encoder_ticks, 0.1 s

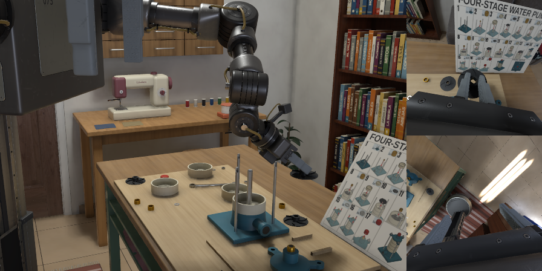R joints -19 135 28 111 -73 39 137, 425 -436 536, 0 0 -100, 0 -100 0, 110. L joints 87 15 -124 95 -73 -53 22, 632 232 209, 70 31 -64, 41 -91 0, 19. Torso joints 932. Base. Camera 622 -880 579, -21 94 -26, 98 22 0
1829,3587,2367,3315,1217,2495,3601,110,3042,2216,640,3124,1221,1441,2300,19,932,0,0,2048

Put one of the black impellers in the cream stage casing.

1830,3587,2367,3315,1216,2495,3601,110,3071,2291,610,3221,1375,1390,2119,17,931,0,0,2048
